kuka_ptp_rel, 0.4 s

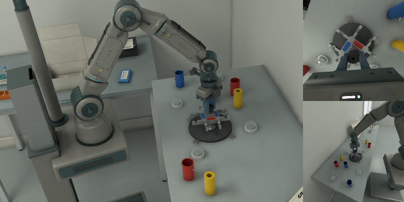R joints -1 28 -16 108 11 45 41, 534 -92 959, 0 1 -100, 88 48 1, 31. Torso joints 535. Base. Camera 31 -1281 1976, 17 78 -60, 95 -29 -11

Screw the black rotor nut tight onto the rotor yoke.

PTP_REL {A1 -2.85, A2 0.58, A3 -3.76, A4 -0.19, A5 2.57, A6 0.30, A7 13.62}
GRIP(1.4)
